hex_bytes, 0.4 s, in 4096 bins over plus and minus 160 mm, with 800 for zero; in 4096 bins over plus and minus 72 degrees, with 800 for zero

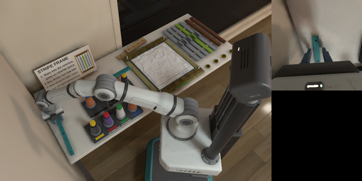R -499 1173 623, 0 100 0, 87 0 49, 38. Base. Camera 1998, -3 82 57, 100 4 0

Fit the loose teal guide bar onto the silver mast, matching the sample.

7FC7FE858800800800A78800800800
